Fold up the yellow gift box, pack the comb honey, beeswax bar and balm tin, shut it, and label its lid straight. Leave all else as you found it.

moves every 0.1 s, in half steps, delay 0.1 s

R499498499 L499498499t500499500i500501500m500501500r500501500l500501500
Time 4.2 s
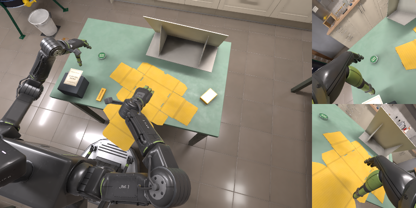C570 R475692323501600500530499596096t515488623i521606624m504606625r487607622l472604602e501616236 L394694393500600500470500405096t515512623i521394624m504394625r487393622l472396602e332690340

L500500497500522500500t500489501i500511501m500511500r500512500l500508504
L504506496500558500500t500491502i500505501m500503500r500507500l500504502
L506510494500580500500t500493501i500506501m500504500
L509508494500586500500t500496501m500501500r500503500l500503502
L509508494500586497500t500485501i500509501m500506500
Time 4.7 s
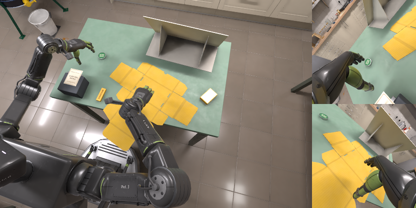C570 R474692323500600500530500596096t515488623i521606624m504606625r487607622l472604602e502616236 L396696392499600500425499433085t515502625i521403626m504400625r487401622l472401605e328691340

L509508494500586497500t500499500i500502500l500499500
L509508494500586500500t500493500i500503500m500502500l501501500
L510508493500586500500t501485499i500508500m500505500
L510510493501586499500t500505499i500498499m500501500
L509508494501586499500i500496499
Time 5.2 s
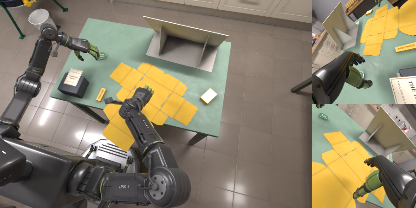C570 R475692323500600500530500595096t515488623i521606624m504606625r487607622l472604602e502616236 L399699391500600500400500510063t516487625i521412626m504407625r488404622l473407608e336683343

L506504494501564499500m500498500l499497499
L501500496501528499500
hold
L496498499
hold
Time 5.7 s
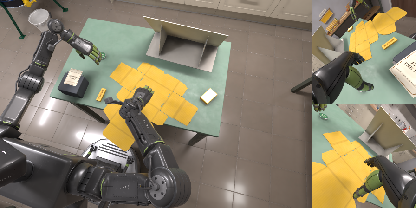C570 R475692323500600500530499596096t515488623i521606624m504606625r487607622l472604602e502616236 L400700390501600500407500538081t515501624i521405625m504405625r488404622l472404607e342676344

B501498498
B502491494
B505482488
B507473481
B509466475
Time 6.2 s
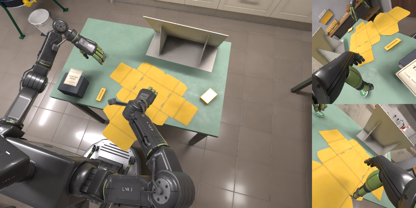C570 R484692319501600500533499594096t515488623i521606624m504606625r487607622l472604602e509616231 L412700389501600500409501541081t515501624i521405625m504405625r488404622l472404607e353677345

B511458471
B512452467
B513447463
B514443459
B514439457
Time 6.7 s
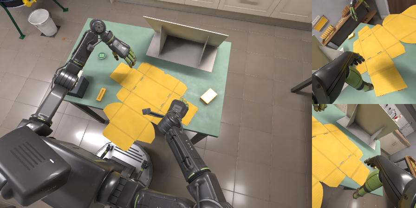C570 R522692302501600500545500589096t515488623i521606624m504606625r487607622l472604602e534616212 L460700382501600500415501553081t515501624i521405625m504405625r488404622l472404607e395677345

R500498497 B514438456
B515437456
B515438456
B514440457
B514443460
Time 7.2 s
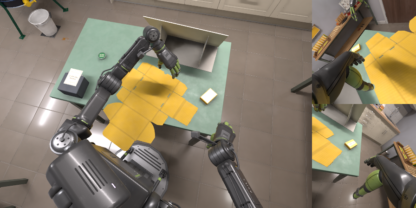C570 R562692277500600500558500581096t515488623i521606624m504606625r487607622l472604602e558616189 L513700364500600500424500565081t515501624i521405625m504405625r488404622l472404607e438677340

L494496500500500500500 B513447463
L494498500 B512453467
B510460471
B509466476
B507474482
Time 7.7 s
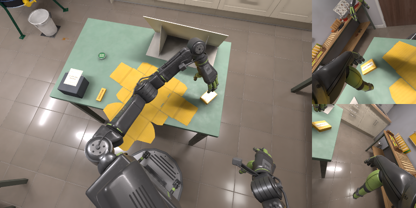C570 R595692249500600500569500572096t515488623i521606624m504606625r487607622l472604602e580615159 L558700342500600500434500575081t515501624i521405625m504405625r488404622l472404607e485677327

B505483488
B502492494
hold
hold
hold
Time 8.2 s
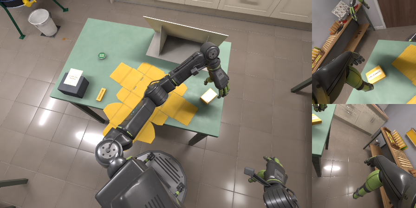C570 R599692244501600500571499571096t515488623i521606624m504606625r487607622l472604602e583615155 L564700339500600500435500576081t515501624i521405625m504405625r488404622l472404607e492677324

hold
hold
hold
hold
hold
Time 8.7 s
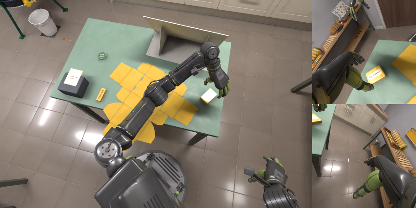C570 R599692244501600500571500571096t515488623i521606624m504606625r487607622l472604602e583616154 L565700338500600500436500576081t515501624i521405625m504405625r488404622l472404607e492676324

L497534500t500499500i500502500r500502500l500502501
L497570500500498500500t500494501i500504501m500502500r500505500l500504502
L494580500t500496500i500504500m500504500
L494568500t500497500i500502500m500501500l500502501
L497552500i500501500m500503500
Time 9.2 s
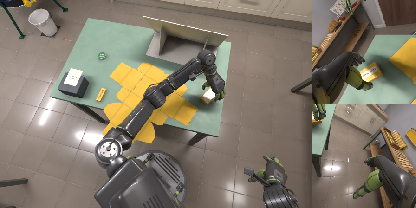C570 R599692244501600500571500571096t515488623i521606624m504606625r487607622l472604602e583616154 L565714338500600500435500576073t515497625i521409626m504408625r488409622l472408608e490684323

L497538500t500498500i500501500
L499520499t500501500i500500499m499500500
Lt500496500i500503500m500501500
L497498500t500501500i500499500
hold
hold
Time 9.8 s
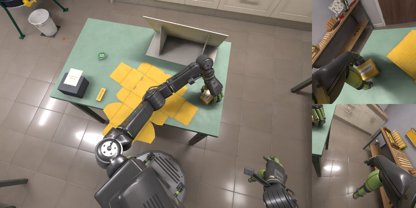C570 R599692244501600500571499571096t515488623i521606624m504606625r487607622l472604602e583616154 L564721338500600500435500576072t515496625i521410625m504410625r488409622l472408608e489688322

hold
L496496499
L496494499
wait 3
Lt500497500i500505500m500505500r500505500l500505501
L497498500
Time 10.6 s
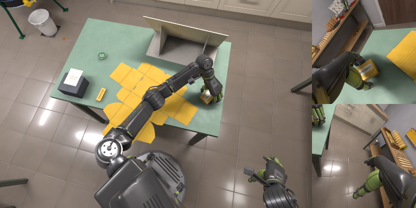C570 R599692244501600500571500571096t515488623i521606624m504606625r487607622l472604602e583616154 L564721338500600500435500576072t515497625i521410625m504410625r488409622l472408608e489688323

Lt500497500i500505500m500505500r500505500l500506501
Lt500497500i500505500m500505500r500505500l500505500
Lt500497500i500505500m500505500r500505500l500505500
Lt500497500i500505500m500505500r500505500l500504500
Lt500497500i500505500m500505500r500505500l500504500
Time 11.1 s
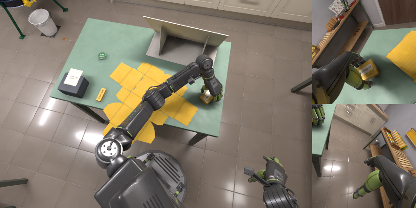C570 R599692244501600500571500571096t515488623i521606624m504606625r487607622l472604602e583616154 L564721338500600500435500576059t515492625i521418625m504418625r488418622l472418609e489688323

Lt500497500i500505500m500505500r500505500l500504500
Lt500496500i500505500m500505500r500505500l500504500
Lt500500499i500501500m500501500r500505500l500504500
Lt500495500i500501500r500501500
Lt500489499i500503499m500501499r500501500
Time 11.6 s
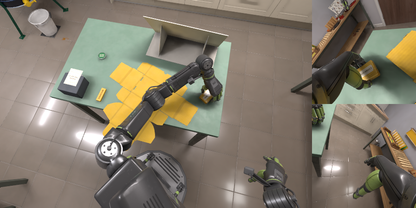C570 R599692244501600500571500571096t515488623i521606624m504606625r487607622l472604602e583616154 L564721338500600500435500576054t515492624i521423625m504423626r488424622l472424609e489688323

Lt500488499i500504499m500502499
Lt500488499i500506499m500504499l500502500
Lm500505499
Ll500502500
Lt499489499
L493482501500496500500
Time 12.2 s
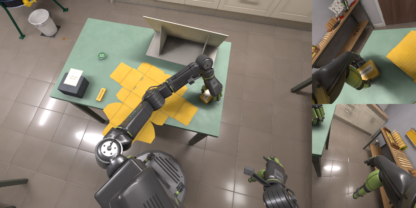C570 R599692244501600500571500571096t515488623i521606624m504606625r487607622l472604602e583616154 L564721338500600500435500576052t516489624i521422625m504423625r487423622l472427609e489688323

L482452504500488500500
L457438511500476500500
L428444521500466500500
L402462529500462500500
L389482533499464499500
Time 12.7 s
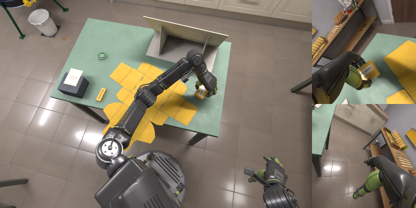C570 R599692244500600500571500571096t515488623i521606624m504606625r487607622l472604602e583616154 L549709343500600501418500558052t515489624i521423625m504423625r487423622l472427609e473693329

L384496533499468499500
L382498534500468500500
L382498534499468501500
L384498533499470501500
L384498533500470500500e384496491
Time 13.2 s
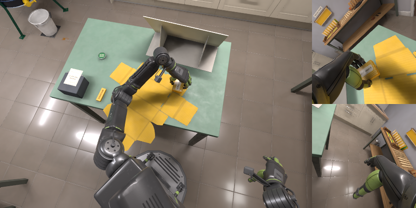C570 R599692244501600500571500571096t515488623i521606624m504606625r487607622l472604602e583616154 L517708352501600500405501530052t515489624i521423625m504423625r487423622l472427609e441700330

L384498533500468500500e386490484
L384498533499468501500
L384498533499468501500
L385496534501468501500
L385496534501470501500e421490460
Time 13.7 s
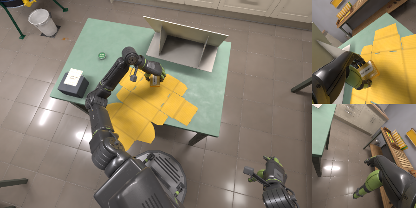C570 R599692244501600500571499571096t515488623i521606624m504606625r487607622l472604602e583616154 L485709362501600500400501499052t515489624i521423625m504423625r487423622l472427609e411695322

L385498532499470501500
L387498533499468501500
L385498534501468501500
L384500533500468503500
L384500533499468501500
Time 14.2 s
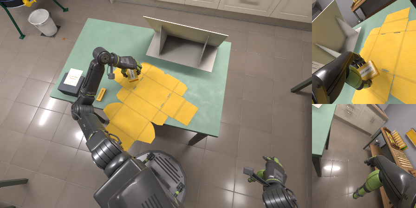C570 R599692244501600500571499571096t515488623i521606624m504606625r487607622l472604602e583616154 L453708371501600500405501469052t515489624i521423625m504423625r487423622l472427609e399699311

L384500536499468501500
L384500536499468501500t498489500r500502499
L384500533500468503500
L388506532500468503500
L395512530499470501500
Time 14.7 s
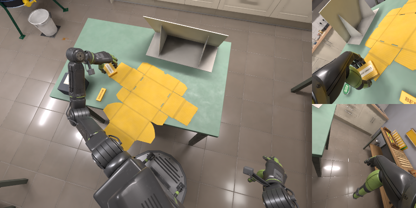C570 R599692244501600500571499571096t515488623i521606624m504606625r487607622l472604602e583616154 L420709381501600500419501441052t514490625i521423625m504423625r487423621l472427609e395699307

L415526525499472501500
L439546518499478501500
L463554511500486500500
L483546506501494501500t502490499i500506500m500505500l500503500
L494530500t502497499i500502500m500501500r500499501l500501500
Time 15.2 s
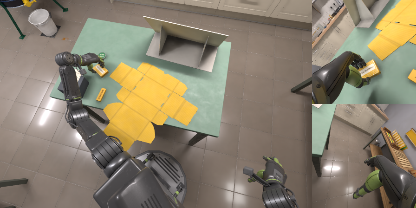C570 R599692244501600500571499571096t515488623i521606624m504606625r487607622l472604602e583616154 L405718386501600501430502429035t514479624i521429624m504428624r487425621l472427609e395701305

L497526497t501506500i500493501m500493501r500493501l500492501
Lt500516500i500484501m500485501r500487501l500484500
Lt500518500i500482501m500484501r500486500l500482499
Lt500513500i499481501m500485501l501490498
Li499481500m500486500
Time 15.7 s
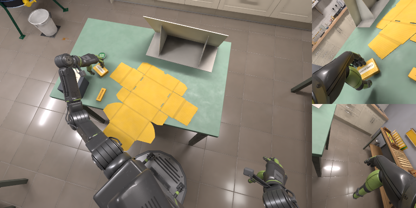C570 R599692243501600500571499571096t515488623i521606624m504606625r487607622l472604602e583615155 L404718385502600503430503429062t515495624i521419625m504415625r487410622l472410609e395702304

Li499482500m500488501l500498500
Li499484499l500498500
Ll500498500
Li500501500
Li501508501m500496502
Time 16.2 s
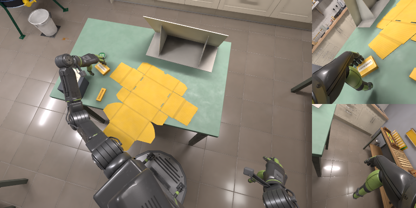C570 R599692243501600500571499571096t515488623i521606624m504606625r487607622l472604602e583615155 L405718386502600504430504428078t515497624i520400624m504407624r487409622l473408608e395703304

Li501509501
Lm499497503
Li500505501m499497503
Lm499497503
L501510499i500503500
L501488499i500503500m500497502
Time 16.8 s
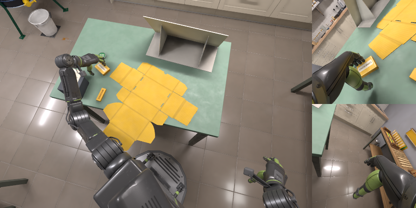C570 R599692243501600500571499571096t515488623i521606624m504606625r487607622l472604602e583616155 L405718386502600504430504428073t515497624i521409626m504408625r487409622l473408608e395702304

L501454501i500501500m500498501
L503418500496500501500i500499500m500502499
L504422496i500498500m500504499
L504460496m500503499
L501490499
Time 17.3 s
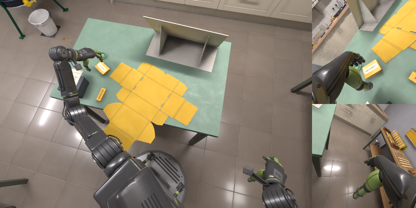C570 R599692244501600500571499571096t515488623i521606624m504606625r487607622l472604602e583616154 L405704385500600500430501428073t515497624i521410625m504409626r487409622l473408608e394694308

hold
hold
hold
L504496499
L506498497
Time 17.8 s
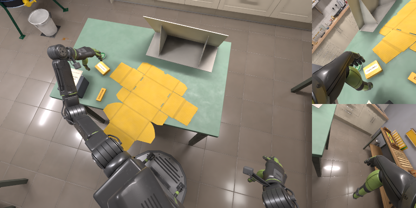C570 R599692244501600500571499571096t515488623i521606624m504606625r487607622l472604602e583616154 L404704386501600500430500428072t515497624i521410625m504409626r487409622l473408608e394694308

L506498497
hold
hold
hold
L506498500500502500500
L517496497504508499500e492498491
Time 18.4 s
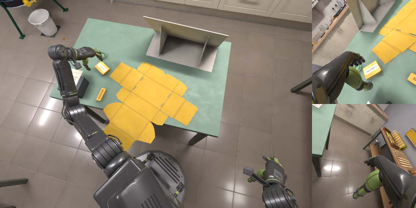C570 R599692244501600500571499571096t515488623i521606624m504606625r487607622l472604602e583616154 L405704385501600500430500429072t515497624i521410625m504409626r487409622l473408608e394694308

L534492489511516494500e485502481
L552490479514522492500e482506473
L568490469516530487500e478506469
L580488458517534483500e475506463
L585486444513536479500e473502459
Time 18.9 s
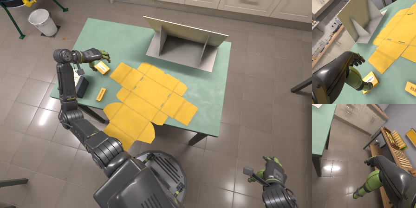C570 R599692244501600500571500571096t515488623i521606624m504606625r487607622l472604602e583616154 L421701379511599512416516448072t515497624i521410625m504409626r487409622l473408608e388695301

L584486434510536476500e472498457
L577486430506532477500e471492459
L566486433502526479500e475490463
L551486444500520483500e482492473
L534490461499514487500e489494483
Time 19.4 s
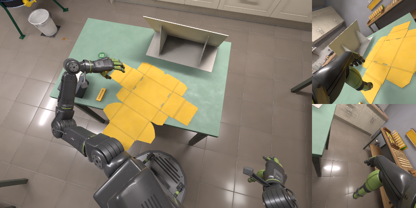C570 R599692244501600500571499571096t515488623i521606624m504606625r487607622l472604602e583615155 L441698362533594512410535473072t515497624i521410625m504409626r487409622l473408608e381694290

L517494480e494496491
hold
hold
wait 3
R504500499
R510496496503502500500
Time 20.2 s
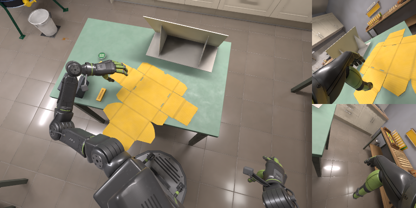C570 R599692244501600500571499571096t515488623i521606624m504606625r487607622l472604602e583616154 L443697360536593510411537476072t515497624i521410625m504409626r487409622l473408608e381693289

R517494492504504501500
R526490489506504500500
R531488486508506500500
R536488482510508501500e496520465
R543488478513508502500e495526460
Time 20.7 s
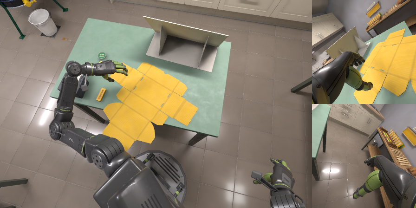C570 R606689240500600507574495567096t515488623i521606624m504606625r487607622l472604602e582620147 L443697360536593510411537476072t515497624i521410625m504409626r487409622l473408608e381693289

R545488475516510502500e495536455
R548492472517510503500e496546450
R550496471518508504500e496554450
R548500475518508504500e500562455
R547506479520508506500e503572460
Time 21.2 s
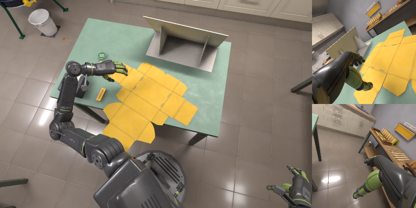C570 R619687234498597524580487559096t515488623i521606624m504606625r487607622l472604602e582634134 L443697359536593510411537476072t515497624i521410625m504409626r487409622l473408608e381693289

R544514485521504507500
R538524493524502507500e506588475 L503500500
R532530505524500507500e509596483
R525534520521496507500e516600499
R517538540521490507500e521602516
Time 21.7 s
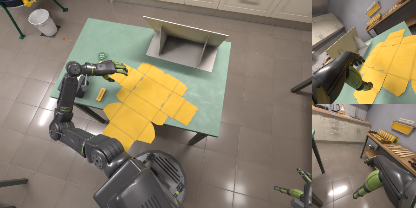C570 R628694234491589544582481555096t515488623i521606624m504606625r487607622l472604602e584659129 L443697359536593510411537476072t515497624i521410625m504409626r487409622l473408608e381693289

R508540559523488506500e525598534
R497536579523486506500e526592547
R486532595520482506500e531588565
R478526609517480506500e532578581
R465518621517478506500e530568594
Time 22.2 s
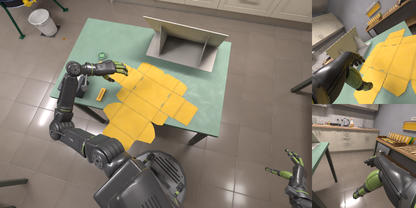C570 R625703258477578558573475563096t515488623i521606624m504606625r487607622l472604602e592684144 L443697359536593510410537476072t515497624i521410625m504409626r487409622l473408608e381693289

R454510630514476503500e529552603
R442502635510476501500e527536613
R431492638508474500500e523522620
R418484637509472497500e516510622
R410476631506472492500e510496622
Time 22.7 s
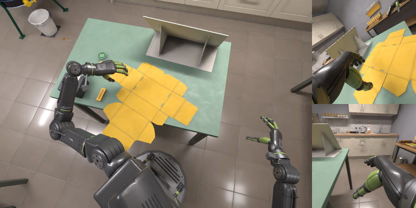C570 R607703296461572557556469577096t515488623i521606624m504606625r487607622l472604602e599693176 L443697360536593510410537475072t515497624i521410625m504409626r487409622l473408608e381693289

R400472624503472489500e503484623
R394468615500472486500e496472622
R392466604502472482500e489464614
R389466592502474479500e484454609
R389468581500476477500e478448597
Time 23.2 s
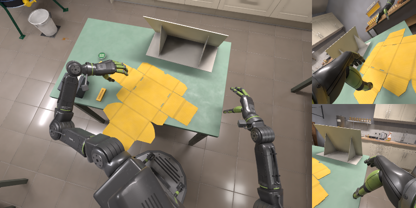C570 R577695327459578546527462588096t515488623i521606624m504606625r487607622l472604602e597685209 L443698360536593510410537475072t515497624i521410625m504409626r487409622l473408608e381693289

R395470570500476475500e471446593
R401472559499478473500e465446585
R406474550499480473500e461450575
R415478542502482473500e461452563
R423482533502484473500e461454555
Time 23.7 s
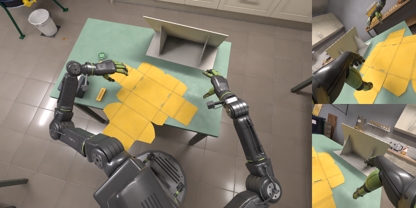C570 R550688343471588538498460591096t515488623i521606624m504606625r487607622l472604602e587670231 L443697360536593510410537475072t515497624i521410625m504409626r487409622l473408608e381693289

R433484526500488475500e461452549
R442488521500490477500e464460541
R450488518502490482500e466466534 Le500500500
R460492514502492484500e470472527
R469492508502494487500e474476522
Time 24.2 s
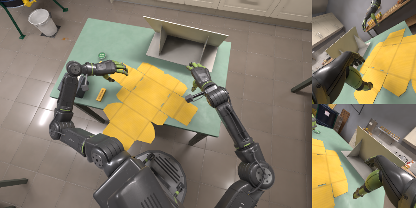C570 R534686350486592536480462590096t515488623i521606624m504606625r487607622l472604602e578660242 L443698360536593510410537475072t515497624i521410625m504409626r487409622l473408608e381693289

R479492504501496490500
R487494501500498494500
R494498500500498497500
hold
hold
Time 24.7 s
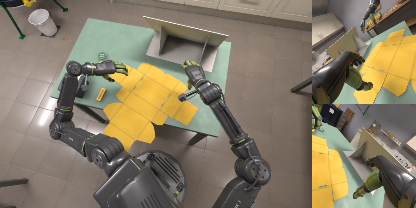C570 R531685351490593536476463589096t515488623i521606624m504606625r487607622l472604602e575657243 L443697360536593510410537475072t515497624i521410625m504409626r487409622l473408608e381693289

hold
hold
hold
R501496496
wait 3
R501532496t500511501i500489501m500488500r500488500l500491504 L501522499t500494500i500505500m500505500r500504500l500508501
R501568496 L501542499
